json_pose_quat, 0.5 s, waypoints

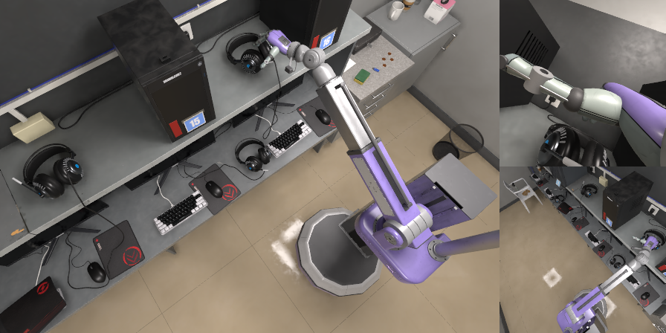R 129 -856 724, 36 -62 -69, 8 -72 69, 44, tips 121 4 43, 22 67 123, 4 60 123, -13 63 120, -27 74 107. Camera 665 -176 1603, -22 -31 -92, -81 59 0
{"arm": {"position": [0.129, -0.856, 0.724], "rotation": [0.358, 0.915, 0.104, 0.156], "gripper": 0.044, "thumb": [0.121, 0.004, 0.043], "index": [0.022, 0.067, 0.123], "middle": [0.004, 0.060, 0.123], "ring": [-0.013, 0.063, 0.120], "little": [-0.027, 0.074, 0.107]}}

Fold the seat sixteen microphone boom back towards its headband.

{"arm": {"position": [0.122, -0.902, 0.707], "gripper": 0.043, "thumb": [0.122, 0.006, 0.038], "little": [-0.026, 0.074, 0.107]}}
